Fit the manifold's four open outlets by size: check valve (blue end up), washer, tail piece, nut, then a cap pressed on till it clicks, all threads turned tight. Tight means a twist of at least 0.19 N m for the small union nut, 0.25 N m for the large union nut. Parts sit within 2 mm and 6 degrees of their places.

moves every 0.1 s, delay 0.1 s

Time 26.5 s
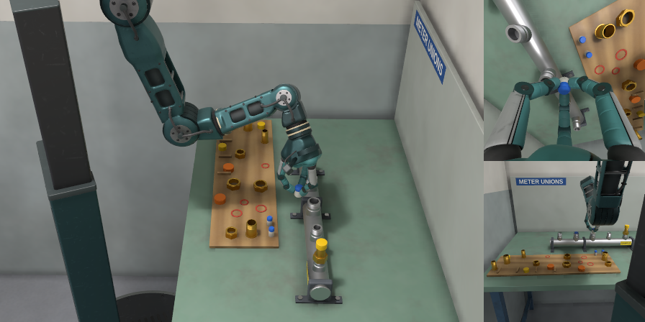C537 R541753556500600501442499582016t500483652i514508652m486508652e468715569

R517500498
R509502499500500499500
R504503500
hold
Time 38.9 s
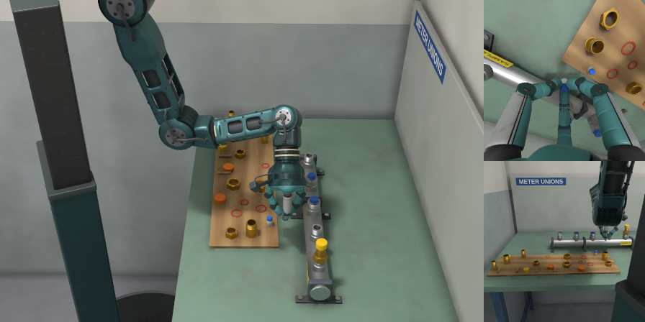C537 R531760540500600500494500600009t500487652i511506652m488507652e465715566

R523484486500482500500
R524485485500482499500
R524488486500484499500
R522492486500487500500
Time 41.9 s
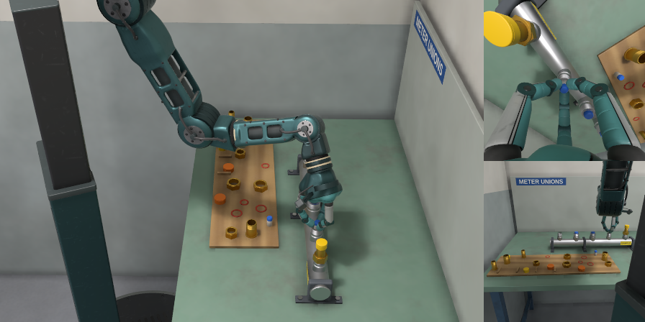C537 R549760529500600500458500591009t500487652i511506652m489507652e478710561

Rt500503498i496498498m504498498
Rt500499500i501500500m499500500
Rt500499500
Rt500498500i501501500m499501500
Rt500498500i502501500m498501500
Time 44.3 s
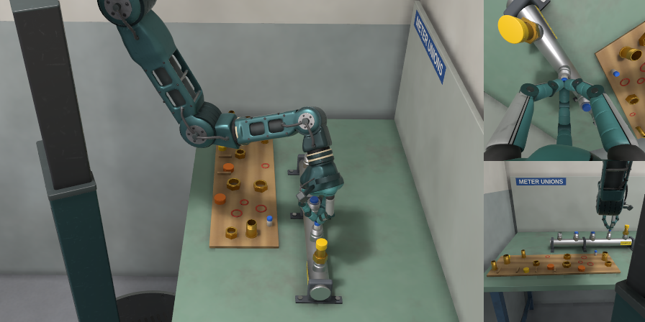C537 R549755529500600500458500591003t500490652i507504653m491505653e479710560

R500504500t500504498i494496497m505497497
R500509500t500506497i492496496m507496496
R499511501i492495496
R499512501
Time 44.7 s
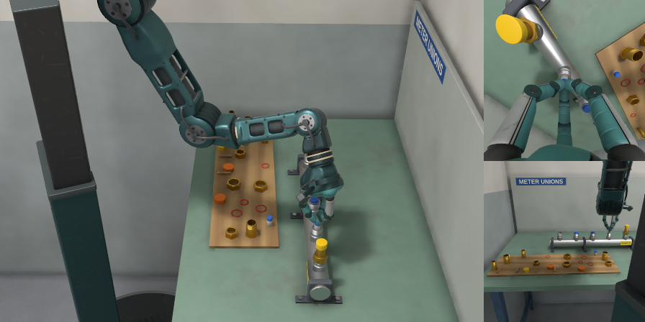C537 R549756529500600500458500591000t500492653i507504654m493504653e479710560

R500513500
R501513499t500507497i489494494m510494495
R500511499
R500511500
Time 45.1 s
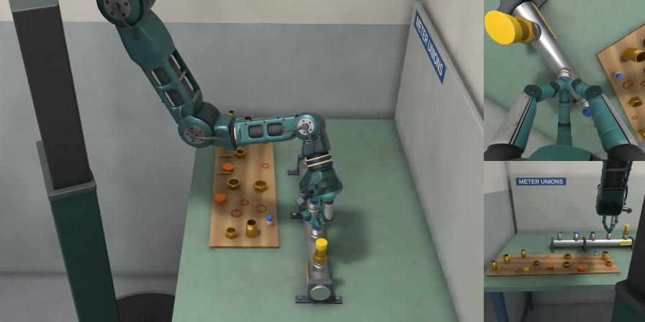C537 R549758530500600500458500591000t500493653i507504654m493504653e479710561

hold
hold
R500505500
R499500501t500502497i494497496m505497496
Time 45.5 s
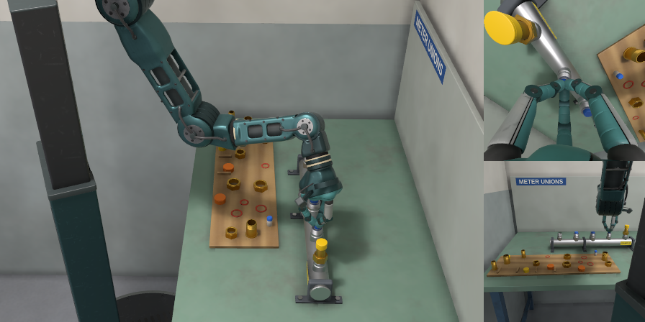C537 R549758530501600500458500591000t500493653i507504654m493504654e479710561

R491497509t500493499i504502498m496502498
R480496519t500488500i510506499m490506499
R469502529t500489500i511506500m490506500
R463510534
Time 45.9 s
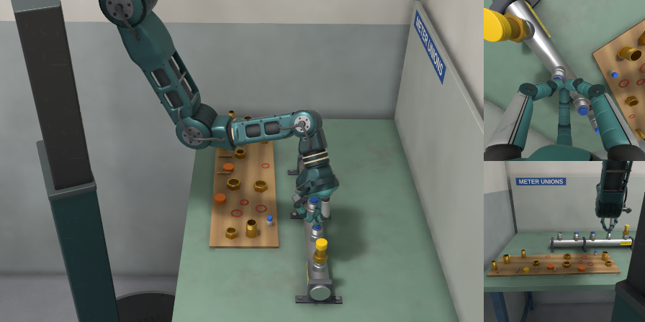C537 R547758532500600500458500591003t500489652i508504652m491505652e475712562

R462518535
R465521533
R470522529
R475520525
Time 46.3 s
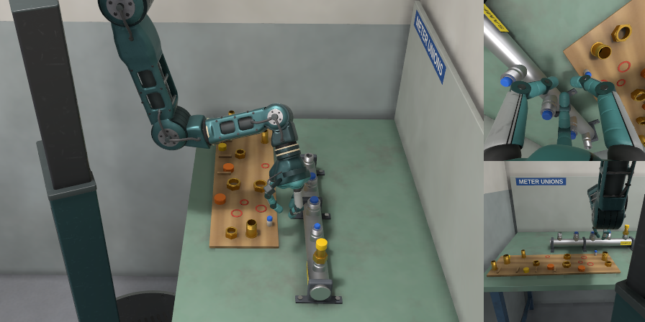C537 R532762545500600500458500591023t500480652i517510653m483510652e458717568

R481517518
R487514512
R493510506
R498506502
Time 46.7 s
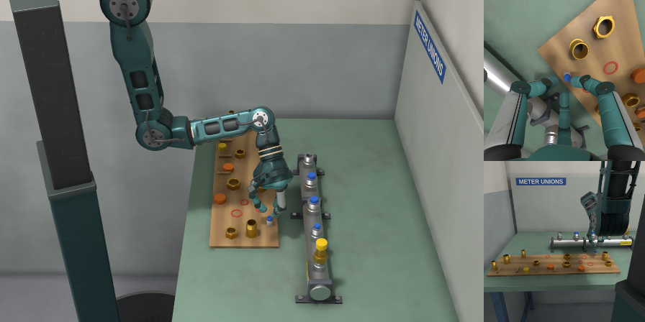C537 R522771555500600500458500591024t500480652i518510653m482510652e449718569

R500503500
hold
R500501500500499500500
hold
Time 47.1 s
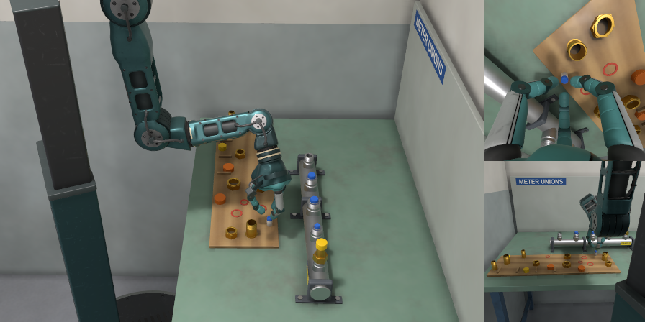C537 R522773556500600500458500591024t500480652i518510653m482510652e448718569

hold
hold
R500504500
R500509501
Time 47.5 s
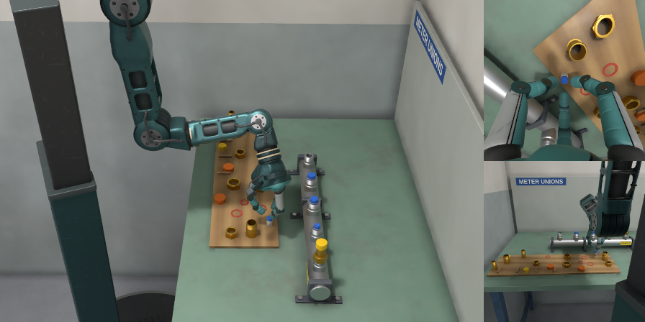C537 R522773556500600500457500590024t500480652i518510653m482510652e448718569

R500513501
R500514500
R500512500
R500508500
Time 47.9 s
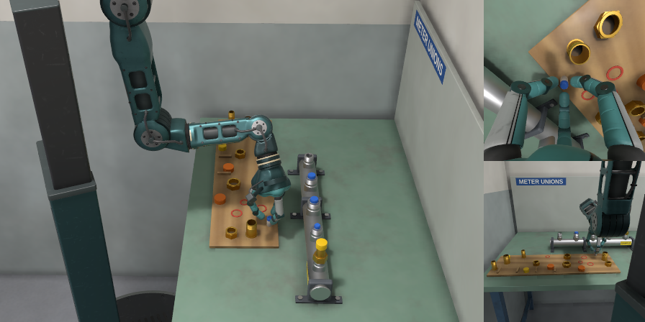C537 R522777556500600500457500590024t500480652i518510653m482510652e448718569

hold
R500501500
hold
Rt500504500i495497500m504498500
hold
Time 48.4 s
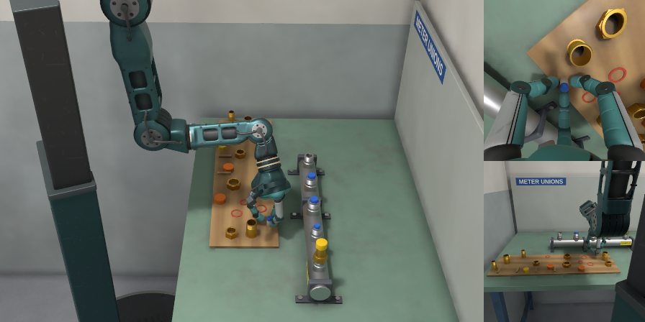C537 R522780556500600500457500590024t500480652i517510653m483510652e448718570

Rt500504500i495497499m504497500
Rt500504500i495497499m504497500
Rt500504500i495497500m504497500
Rt500499500i499500500m501499500
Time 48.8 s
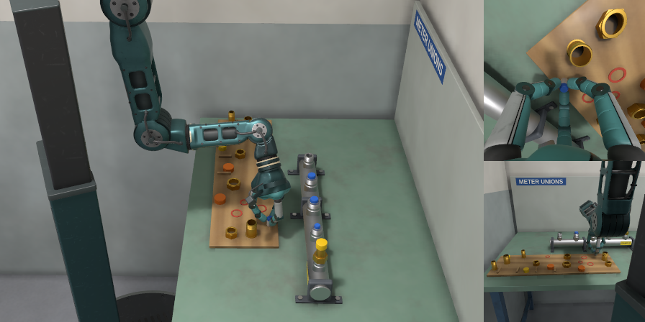C537 R521780556500600500457500590013t500484652i512507652m487508653e448718570

Rt500504498i494496496m507496496
Rt500510495i488493492m513493492
Rt500513493i484491489m516491489
Ri485491490m515491490
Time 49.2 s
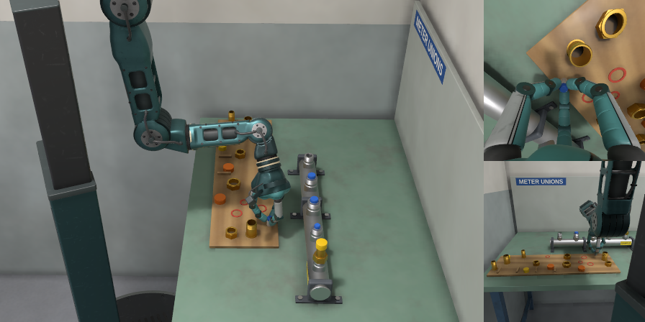C537 R521780556500600500457500590010t500485652i511506652m488507652e448718569

Rm515491491
hold
Rm514491491
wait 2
R500494500
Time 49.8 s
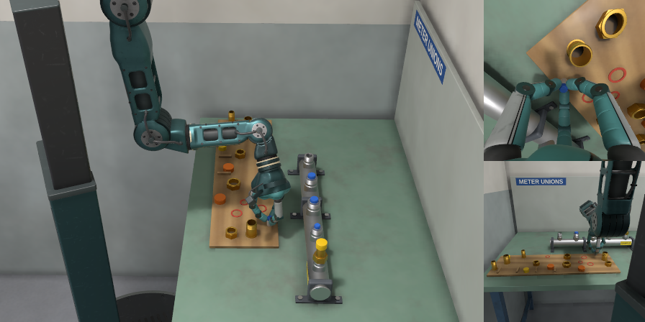C537 R521780556500600500457500590009t500486652i510506652m489506652e448718569

R501487501
R504479506500497500500
R508472513500493500500
R515468523500489500500
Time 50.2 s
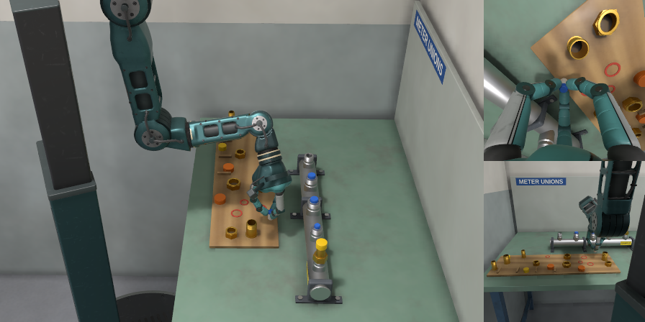C537 R522773557500600500455500589009t500486652i510506652m489506652e448718570

R520469533501485500500
R524472539501482501500
R525476540500481501500
R526480541500481500500
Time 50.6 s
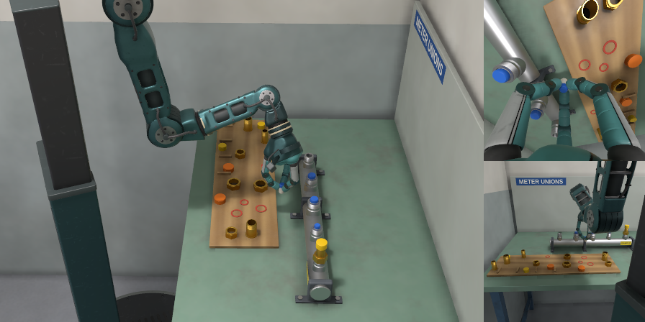C537 R531761571500600500436500577009t500486652i510506652m489506652e455718572

R526483542501481500500
R527485543501482500500
R526487544501483500500
R524491540500486499500
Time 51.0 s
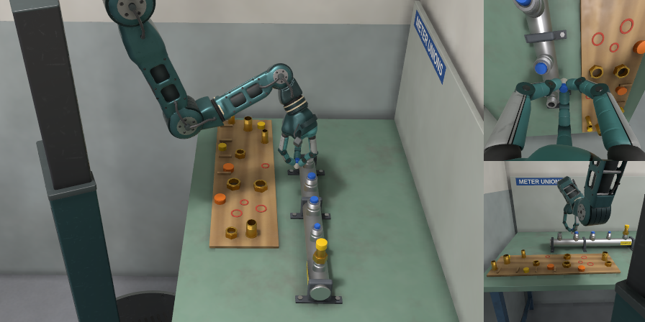C537 R542754589499600500418499557009t500486652i510506652m489506652e466715577

R521495534500489499500i486491491m514491491
R516499526501494500500
R511501518501498500500
R506502510
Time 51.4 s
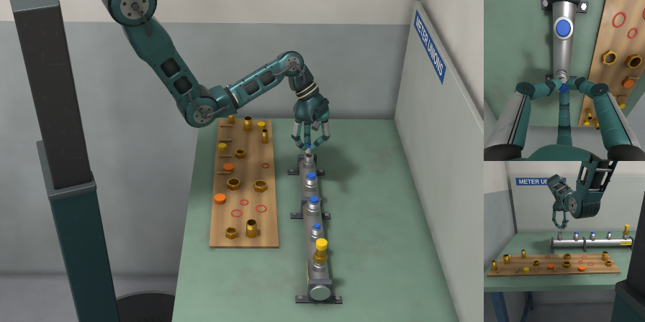C537 R549752602499600500411499546009t500486652i510506652m489506652e475711584

R503502505i486491491m514491491
Ri486490491m514491491
Ri486490491m514491491
R500501500i486490491m514491491
Ri486490491m514491491
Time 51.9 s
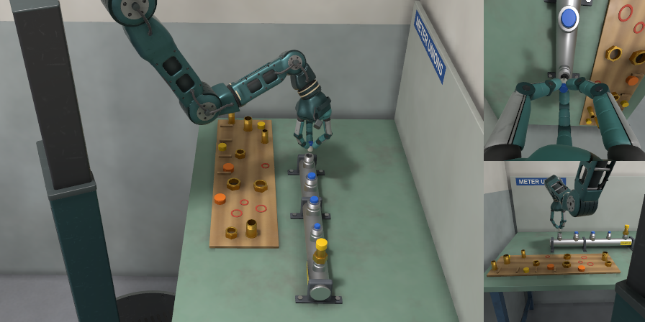C537 R551753604500600500411500546009t500486652i510506652m489506652e477710585

Ri486490491m514491491
Ri486490491m514491491
Ri486490491m514490491
Ri486490491m514490491
Ri487490491m513490491
R500502500i487490491m513490491
R500504500i487490491m513490491
R499505500i487490491m513490492
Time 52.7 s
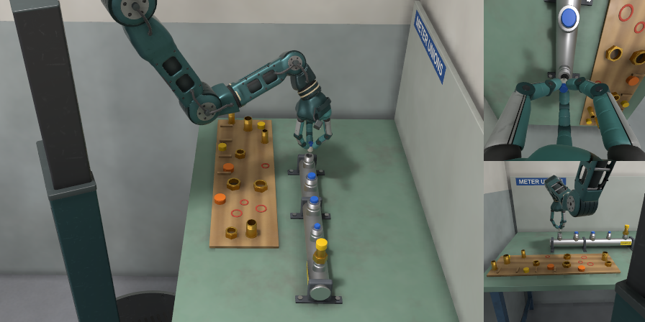C537 R551753604500600500411500546009t500486652i510506652m489506652e477710585

R499505501i487490491m513490492
R499505501i487490491m513490492
R499505501i487490491m513490491
R499505500i487490491m513490491
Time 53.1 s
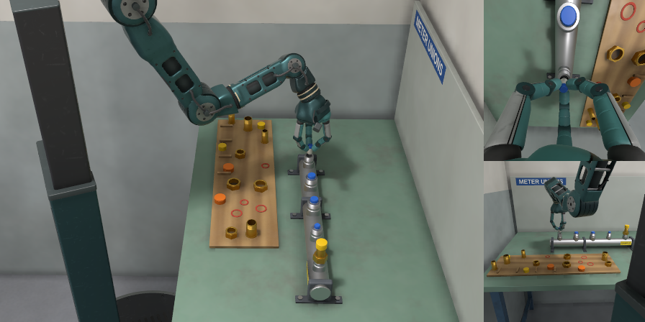C537 R550756604500600500411500546009t500486652i510506652m489507652e476710585

R500505500i487490491m513490491
R500505500i487490491m513490492
R500505500i487490491m513490492
R500506500i487490491m513490492
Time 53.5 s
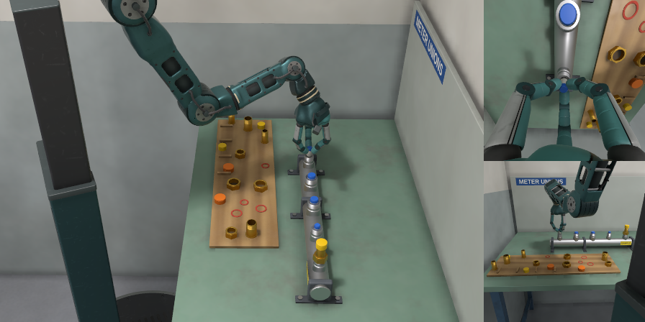C537 R550757604500600500411499546009t500486652i510506652m489506652e476710585

R500506500i487490491m513490491
R500507500i487490491m513490491
R500507500i487490491m513490491
R499506500i487490491m513490492
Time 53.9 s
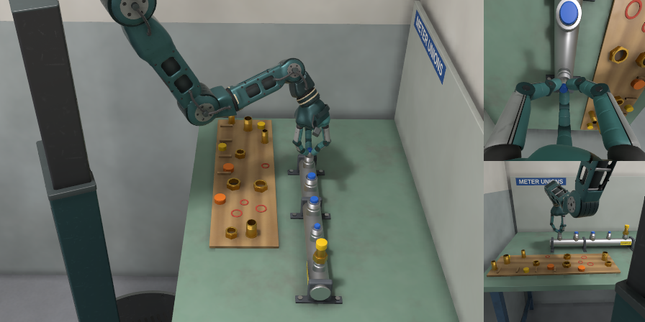C537 R550759605500600500411500546009t500486651i510506651m489506651e476710585

R499505500i487490491m513490492
Ri487490492m513490492
Ri487490492m513490492
Ri487489492m513490492
